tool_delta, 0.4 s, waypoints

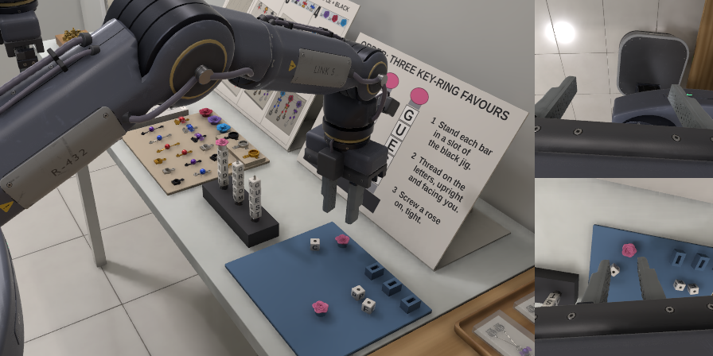R 111 541 722, 0 100 0, 74 0 -68, 31. L -341 385 802, 0 100 0, 42 0 -91, 110. Base. Camera 615, 0 56 83, 100 0 0

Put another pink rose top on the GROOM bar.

R501507551500500488500 L500500500500500500500
